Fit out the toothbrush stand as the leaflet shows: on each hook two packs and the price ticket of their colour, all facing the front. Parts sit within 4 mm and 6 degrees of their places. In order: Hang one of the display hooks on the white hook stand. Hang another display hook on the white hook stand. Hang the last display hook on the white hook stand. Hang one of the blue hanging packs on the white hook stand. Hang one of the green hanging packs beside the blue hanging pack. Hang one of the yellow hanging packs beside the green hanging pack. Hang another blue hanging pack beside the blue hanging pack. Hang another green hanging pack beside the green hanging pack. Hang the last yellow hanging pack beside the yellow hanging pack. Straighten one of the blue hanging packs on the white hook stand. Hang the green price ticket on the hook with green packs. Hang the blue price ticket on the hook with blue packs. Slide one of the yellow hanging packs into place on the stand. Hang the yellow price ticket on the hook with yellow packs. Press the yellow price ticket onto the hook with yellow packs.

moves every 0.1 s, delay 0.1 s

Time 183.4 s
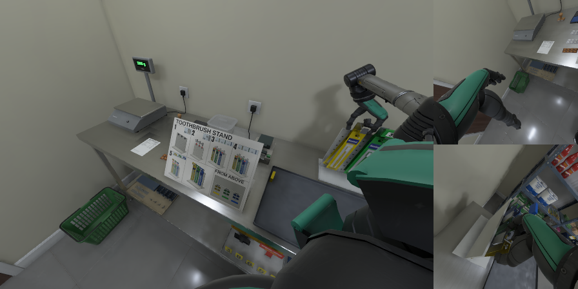C539 R648581383499600501588502452037t515511624i515582625m507544574r490541567l479539559e603534312 L380527294500600500552500415096t515512623i521394624m504394625r487393622l472396602e380537213 E469539

hold
hold
hold
hold
hold
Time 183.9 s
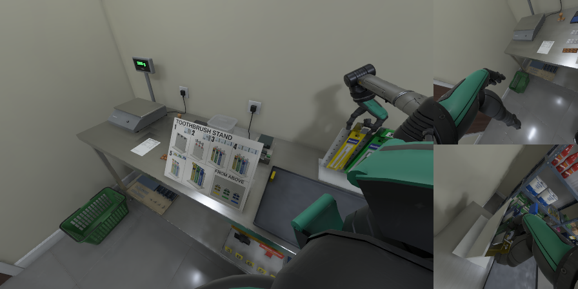C539 R648581383499600501588502452037t515511624i515582625m507544574r490541567l479539559e603534312 L380527294500600500552500415096t515512623i521394624m504394625r487393622l472396602e380537213 E469539

hold
hold
hold
hold
hold
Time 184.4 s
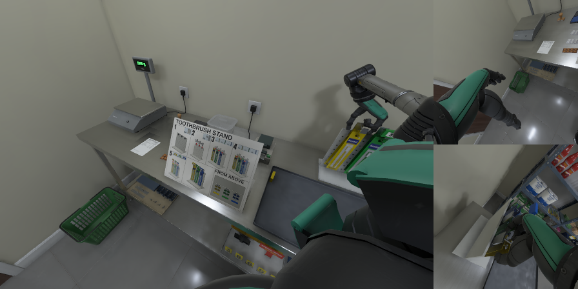C539 R648581383499600501588502452037t515511624i515582625m507544574r490541567l479539559e603534312 L380527294500600500552500415096t515512623i521394624m504394625r487393622l472396602e380537213 E469539

hold
hold
hold
hold
hold
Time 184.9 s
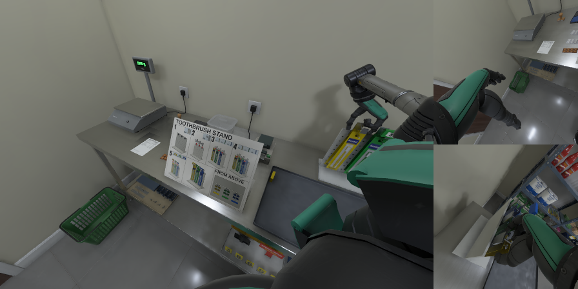C539 R648581383499600501588502452037t515511624i515582625m507544574r490541567l479539559e603534312 L380527294500600500552500415096t515512623i521394624m504394625r487393622l472396602e380537213 E469539

hold
R500495500
R500490500
R499482500
R498475501
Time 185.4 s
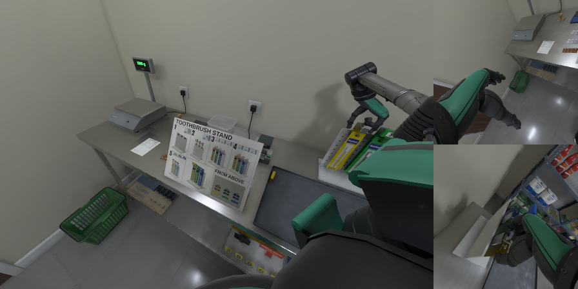C539 R648578383499600501588502452037t515511624i515582625m507544574r490541567l479539559e603533312 L380527294500600500552500415096t515512623i521394624m504394625r487393622l472396602e380537213 E469539

R493470504
R488470506
R487475507
R490483506
R494491503
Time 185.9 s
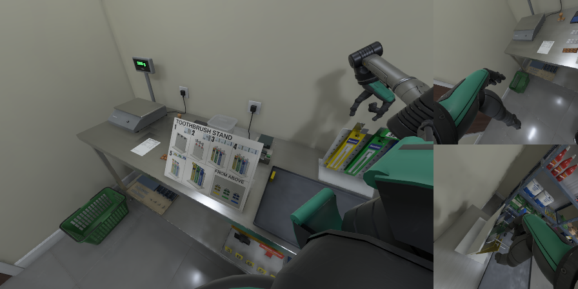C539 R644564386499600501588502453037t515511624i515582625m507544574r490541567l479539559e600530316 L380527294500600500552500415096t515512623i521394624m504394625r487393622l472396602e380537213 E469539

hold
hold
hold
R500500500
hold
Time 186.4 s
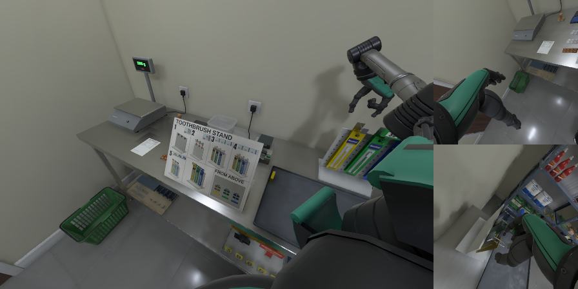C539 R643563386499600501588502452037t515511624i515582625m507544574r490541567l479539559e599530316 L380527294500600500552500415096t515512623i521394624m504394625r487393622l472396602e380537213 E469539

Rt500498501i501504501m499500505
Rt500491501i503512501m498505523
Rt500483500i505516500m498528544
Rt500480498i505518498m501552544
Rt500485498i503511498m502553528
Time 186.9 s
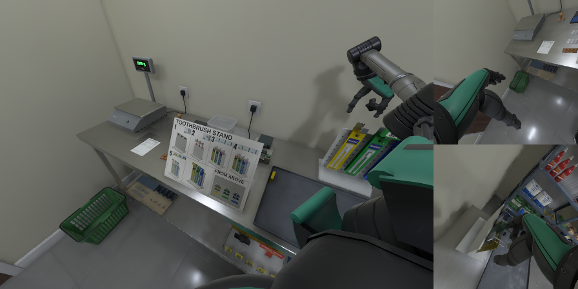C539 R643563386499600501588502453062t515499625i520597626m506555609r490541567l479539559e599530316 L380527294500600500552500415096t515512623i521394624m504394625r487393622l472396602e380537213 E469539

Ri504507499m501538508
Rm500518500
hold
R500499501t500502501i500497501m500497500
R499498506502497500500t500508502i500493501m500489500
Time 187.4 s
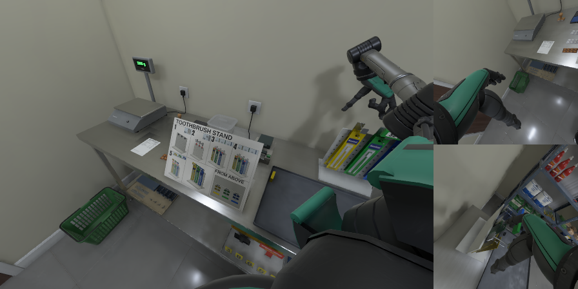C539 R643563386499600501588502452096t515488623i524604625m506606625r490541567l479539559e599530317 L380527294500600500552500415096t515512623i521394624m504394625r487393622l472396602e380537213 E469539

R496496512505494500500t500511501i500488500m500488500
R489497518508490501500t500513501m500488500
R482500520510486501500m500488500
R474509513510486502500i500495499m500488500
R467519501508488504500t500503498i500489500m500488500
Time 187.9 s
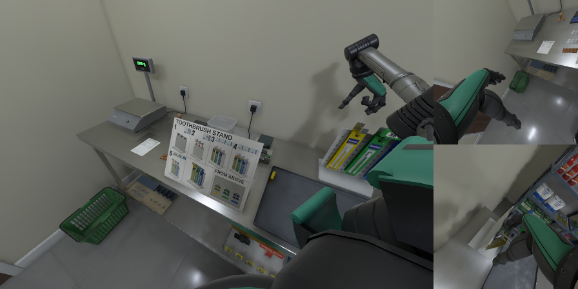C539 R637563394497599513595507468071t515503626i524591625m506587625r490541567l479539559e603532312 L380527294500600500552500415096t515512623i521394624m504394625r487393622l472396602e380537213 E469539

R464528489505491505500t500508499i500487500m500488500
R464534481502495506500t500510500i500488500m500488500
R466537477499499507500t500511500i500488500m500495500e513508479
R467538476496502508500t500511500i500490500m500495500e508508485 Le501502502
R469540478493504509500t500510500i500495500
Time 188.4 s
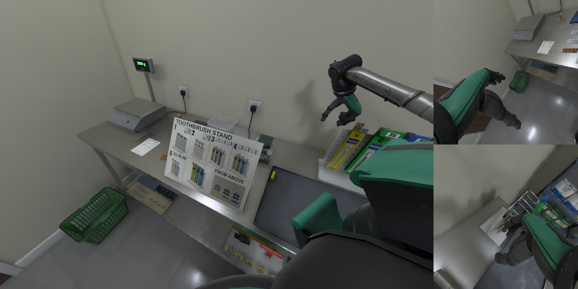C539 R618578388487598518596517478043t515514625i524573625m506572625r490541567l479539559e612536300 L380527294500600500552500415096t515512623i521394624m504394625r487393622l472396602e380538213 E469539

R470540482490506510500t500499500i500499500m500499500
R472544484487508510500t500504499i500497499m500496499r500500498l500500499
R471542488485510510500t500502500i500499500m500499500r500500499l501500500
R468540491484510507500t500505500
R465537493485508504500t500501500i500502500r500500501l500500501
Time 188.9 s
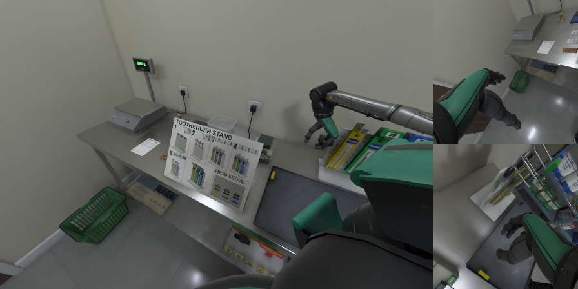C539 R602601379472596501588526461031t515522624i524568625m506568625r490541565l479539559e607536308 L380527294500600500552500415096t515512623i521394624m504394625r487393622l472396602e380538213 E469539

R462534494486506501500t500504500i500498500m500499500r500499500l500501500
R460532494486504499500t500502500i500499500m500501500l500500501
R458530496487502495500t500504499m500499499l500500499
R459528500488501492500t500501500i500501500m500501500l500499500e457509535
R466527501490500492500r500501500e457510530
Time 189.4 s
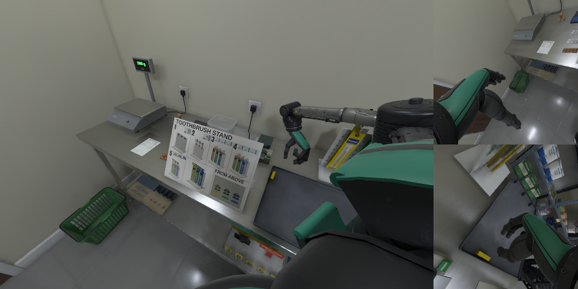C539 R581618375474594479585512448027t515526624i524568625m506568625r490540566l479539559e590539325 L380527294500600500552500415096t515512623i521394624m504394625r487393622l472396602e380538213 E469539

R475525501493499493500
R487520499t500499500
R495513498l500501500
R500506499
hold
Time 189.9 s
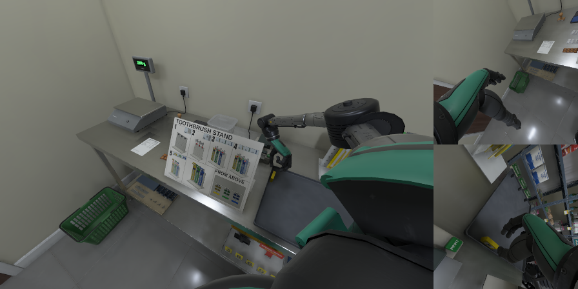C539 R572629375482594470586501448029t515525624i524569625m506568625r490540566l478539559e579543331 L380527294500600500552500415096t515512623i521394624m504394625r487393622l472396602e380538213 E469539

hold
R500500500
hold
hold
R500503499
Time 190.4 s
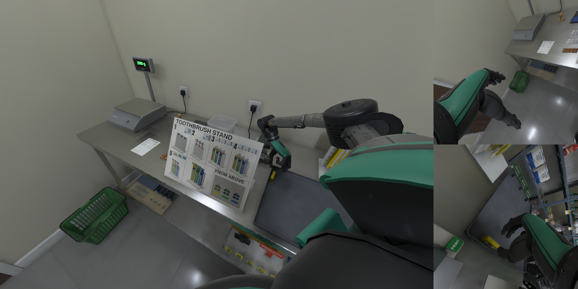C539 R572629375481594471586501448029t515525624i524569625m506568625r490541566l478539560e579543331 L380527294500600500552500415096t515512623i521394624m504394625r487393622l472396602e380538213 E469539

R500507499
R499513499
R499518498500500499500
R498520498
R498519497
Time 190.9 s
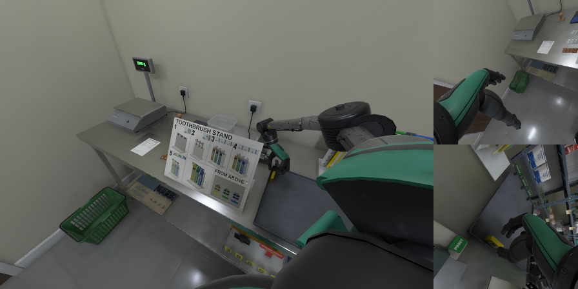C539 R572635374482594471586500448029t515525624i524569625m506569625r490541566l478539560e576547332 L380527294500600500552500415096t515512623i521394624m504394625r487393622l472396602e380538213 E469539

R499514498
R499508498
R500503499
hold
R500500500
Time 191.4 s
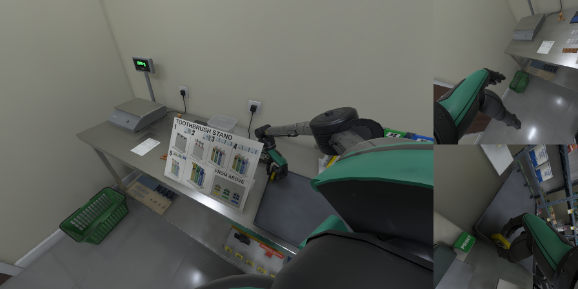C539 R571640374482594471586500448029t515525624i524569625m506569625r490541566l478539560e574549332 L380527294500600500552500415096t515512623i521394624m504394625r487393622l472396602e380538213 E469539

hold
hold
hold
hold
Rt500504500i500496500m500495500
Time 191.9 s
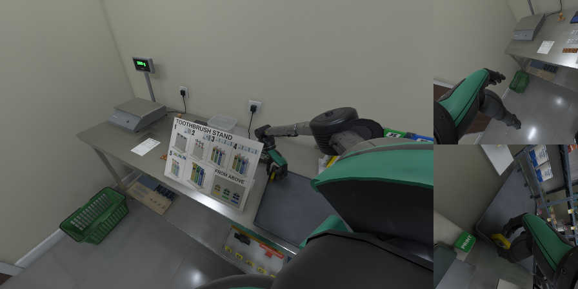C539 R571641374482594471586500448029t515525624i524569625m506569625r490541566l478539560e575549332 L380527294500600500552500415096t515512623i521394624m504394625r487393622l472396602e380538213 E469539

hold
Rt500504500i500496500m500495500
Rt500504500i500496500m500495500
Rt500504500i500496500m500495500
Rt500504500i500496500m500495500
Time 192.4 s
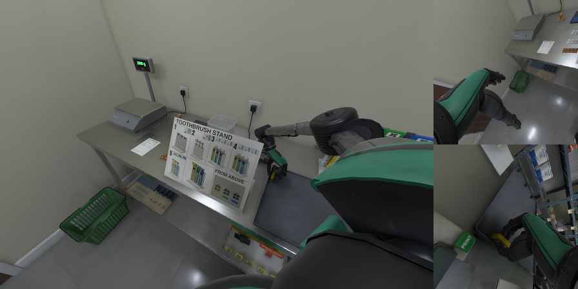C539 R571641374482594471586500448018t515529624i524563625m506562625r490541566l478539560e575549332 L380527294500600500552500415096t515512623i521394624m504394625r487393622l472396602e380538213 E469539

Rt500504500i500496500m500495500
Rt500504500i500496500m500495500
Rt500504500i500496500m500495500
Rt501500500i500495500m500500499
Ri500495500
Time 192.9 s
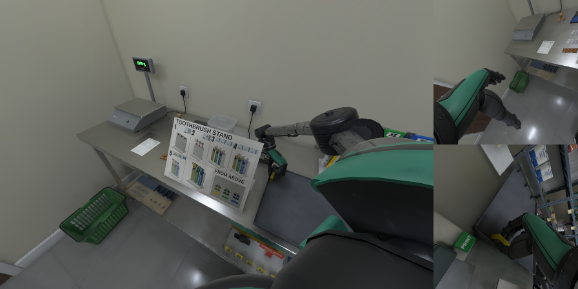C539 R571640374482594471586500448010t515532625i524558625m506556626r490541566l478539560e575549332 L380527294500600500552500415096t515512623i521394624m504394625r487393622l472396602e380538213 E469539

Rt501505499i500499500m500497499
Rt501512497i499497498m500494498r500500499l501500499
Rt502517495i498495497m499491497r500500497l501500497
R500499500t502518494i498493497m499491496
R500496500r500500497
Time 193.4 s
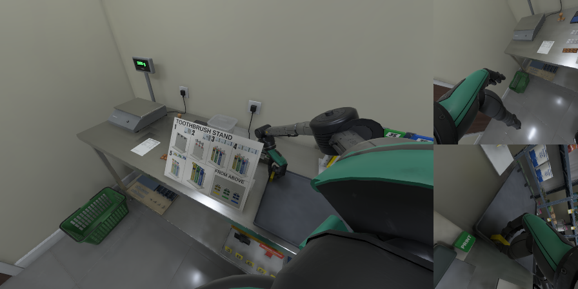C539 R571640374482594471586500448007t515533625i523556625m506555625r490541564l479539558e575549332 L380527294500600500552500415096t515512623i521394624m504394625r487393622l472396602e380538213 E469539

R501489500r500500497l501500498
R502480500l501500498
R506471498501497502500r500500497l500500498
R512465495501493506500t501516495r500500497l500500498
R520462492502488510500
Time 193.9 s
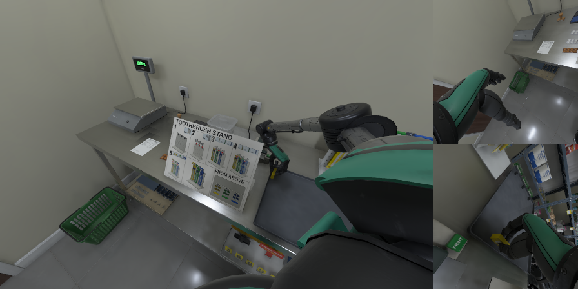C539 R573631373481594471587503451007t515534624i523556625m506555625r490540560l479539555e584542328 L380527294500600500552500415096t515512623i521394624m504394625r487393622l472396602e380538213 E469539

R528462489503483513500r500501497l500501498
R533463488503480513500
R535463489504479512500
R534463491505478511500r499501499l500501499
R533462492505478510500
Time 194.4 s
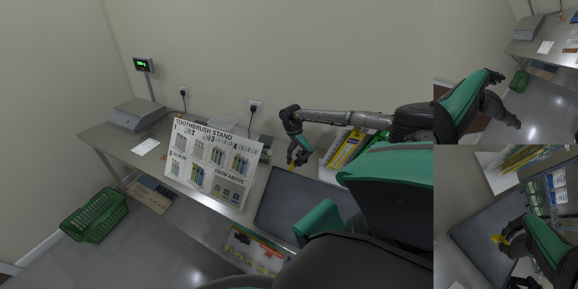C539 R588611368471591469595525483007t515534624i523556625m506555625r491541557l479540552e607536308 L380527294500600500552500415096t515512623i521394624m504394625r487393622l472396602e380538213 E469539

R533462493506477508500
R534462494507476506500t500516495m500491496r500502499l500501499
R534462496507476503500e514506466
R533463499507476501500
R532465501507476499500
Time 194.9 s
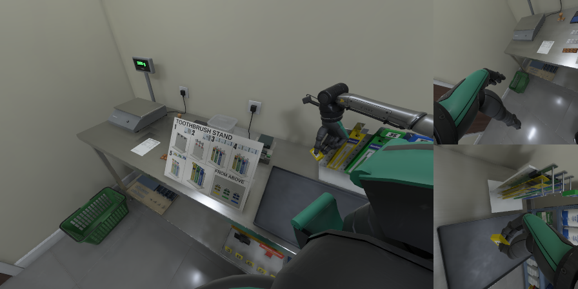C539 R606591365474591468590535528007t515534624i523556625m507555626r490543556l478542551e616538289 L380527294500600500552500415096t515512623i521394624m504394625r487393622l472396602e380538213 E469539

R531466502507476497500
R530466503508477494500
R530466503508478491500e504503481
R530467503507478489500e503503484
R529468503506479487500e503500484
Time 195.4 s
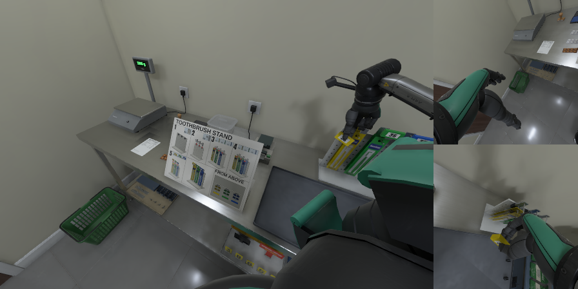C539 R623573366496597475572520566007t515534624i523556625m507555626r490543556l478542551e619539279 L380527294500600500552500415096t515512623i521394624m504394625r487393622l472396602e380538213 E469539

R528470502505480484500e502500487 Le500498499
R526473502504482483500e502500486
R523479505504486485500e501498491
R519494508502491490500
R513501511502495495500
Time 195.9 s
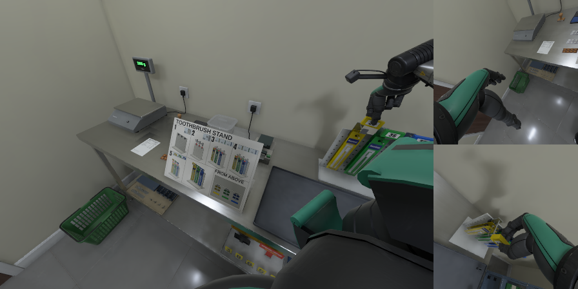C539 R638560369528595486550498587007t515534624i523556625m507555626r490543556l478542551e620539274 L380528294500600500552500415096t515512623i521394624m504394625r487393622l472396602e380538213 E469539

R508507510i499494498m499490495
R504506507500500499500
hold
hold
hold
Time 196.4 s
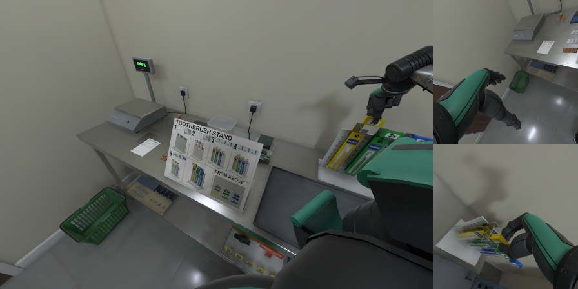C539 R642562372532594487547496588007t515534624i523556625m507555626r490543556l478542551e619539275 L380528294500600500552500415096t515512623i521394624m504394625r487393622l472396602e380538212 E469539

hold
R500502501500500499500
R499506502499499499500
R499510502498499498500
R499512502498499498500
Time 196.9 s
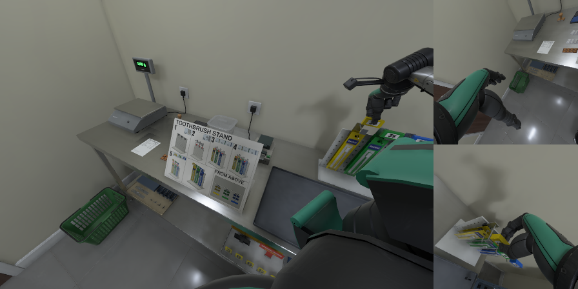C539 R641564373533594487547496588007t515534624i524556625m507555626r490543556l478542551e619538275 L380528294500600500552500415096t515512623i521394624m504394625r487393622l472396602e380538213 E469539

R499511501
R499510500
R500507500
R500505500i499495498m498489494
hold
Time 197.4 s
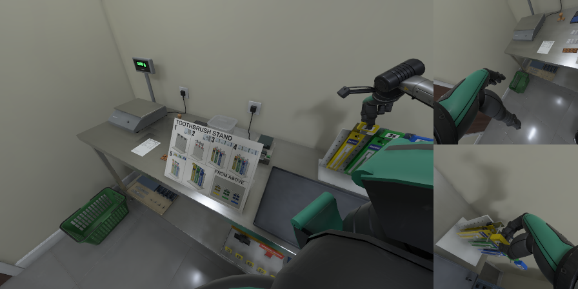C539 R641569373534593486546497589007t515534624i523556625m507555626r490543556l478542551e620538275 L380528294500600500552500415096t515512623i521394624m504394625r487393622l472396602e380538213 E469539

R500501501
hold
hold
R500502500499500500500
R501504500
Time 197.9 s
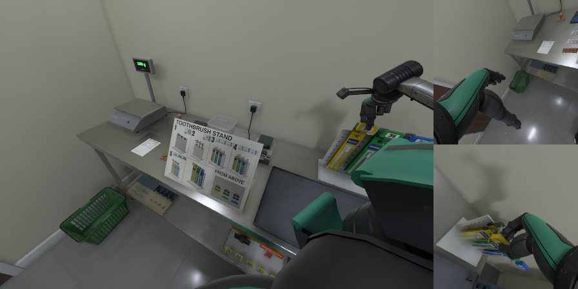C539 R641570373534593485546497589007t515534624i523556625m506555625r490543556l478542551e620538275 L380528294500600500552500415096t515512623i521394624m504394625r487393622l472396602e380538213 E469539

R501504501
R501504501500499500500e500503500
Re500503499
hold
hold
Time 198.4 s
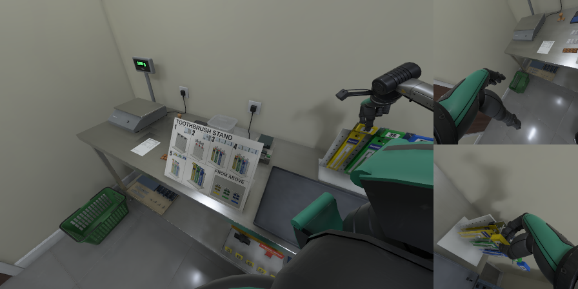C539 R641570374534593485545498589007t514533625i523556625m506555625r490543556l478542551e620538276 L380527294500600500552500415096t515512623i521394624m504394625r487393622l472396602e380538213 E469539

hold
Rt500512496i500497499m500493496
Rt500504499i500499500m500497499
Rt500499500i500501500m500501500
Rt500499500i500502500
Rt500499500i500502500m500502500
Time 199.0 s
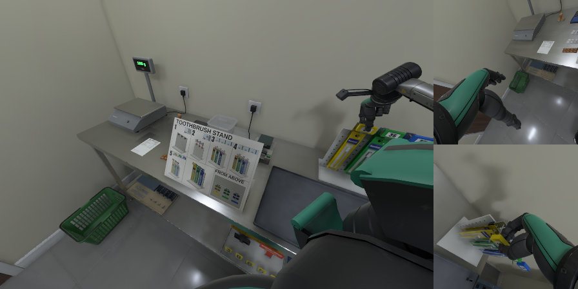C539 R641571374534593485545498589010t514531625i524557625m506556625r490543556l478542551e620538275 L380527294500600500552500415096t515512623i521394624m504394625r487393622l472396602e380538213 E469539

Rt500498500i500503500m500503500
Rt500496499i500506500m500508500r500499501l500499501
R500500500t501492499i500510500m500511500r500499502
Rt501494499r500498506l500499504
Rt501498500m500506500r500499504l501497505
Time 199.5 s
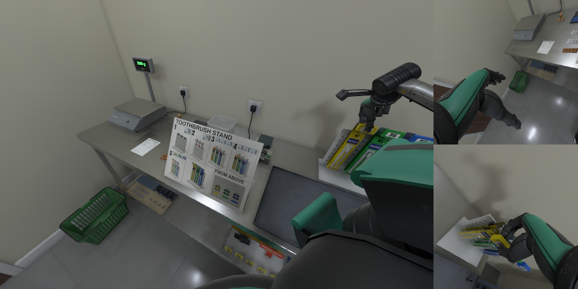C539 R642571374534593485545498589027t515524624i524566625m506566625r490542558l478541552e620538275 L380527294500600500552500415096t515512623i521394624m504394625r487393622l472396602e380538213 E469539

Rr500498507l501498506
R500501501501501500500
R501502502502501501500r500499504l500501503
R502502503502501502500r500500502l500500502
R503502503502501503500
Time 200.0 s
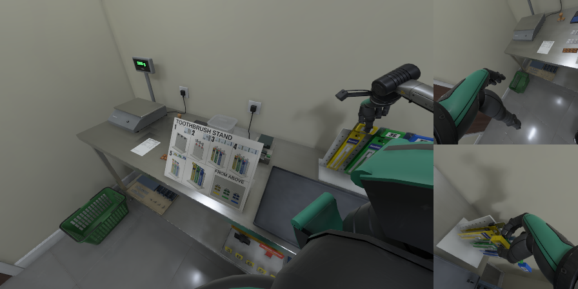C539 R642572374533593486547497588029t515525624i524568625m506569625r490540565l478539559e620538275 L380527294500600500552500415096t515512623i521394624m504394625r487393622l472396602e380538213 E469539

R502502504502501502500
R502501503
R501500502t500501500
hold
hold
Rt500502500
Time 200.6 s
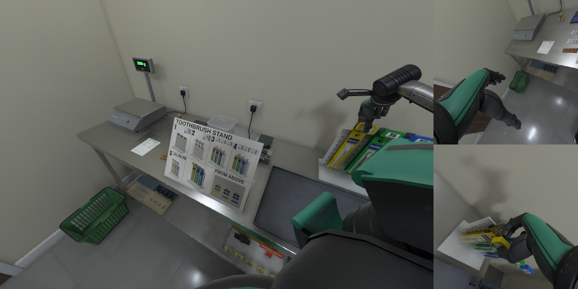C539 R643572376531594488547496588029t515524625i524568625m506569625r490540566l478539560e619538276 L380527294500600500552500415096t515512623i521394624m504394625r487393622l472396602e380538213 E469539

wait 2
R500500499t500502500
R499500498t500503500
R499499498
R499494497
R498489496
R496482493t500500499e500503498
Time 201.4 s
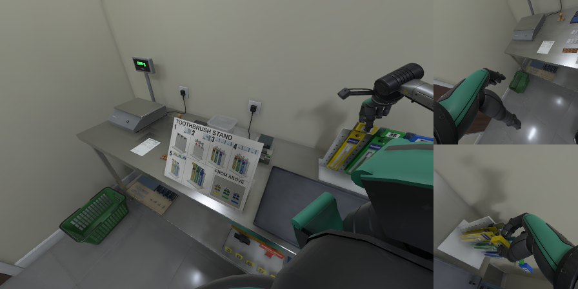C539 R642570374531594488547496588027t515526625i524568625m506569625r490540566l478539560e620538275 L380527294500600500552500415096t515512623i521394624m504394625r487393622l472396602e380538213 E469539

R495476491
R494469490t500498500
R495464491
R499460500e499495511
R504460509e497495523
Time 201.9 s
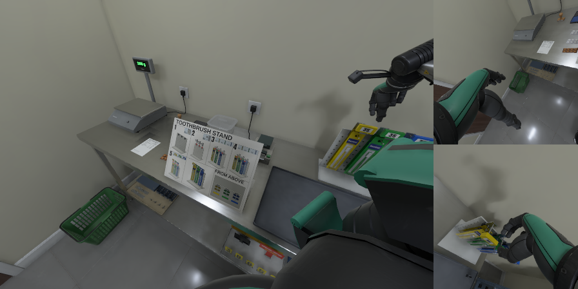C539 R640553371531594488547495588029t515525624i524568625m506569625r490540566l478539560e620537276 L380528294500600500552500415096t515512623i521394624m504394625r487393622l472396602e380538213 E469539

R505468511
R505479509
R503490505
hold
hold
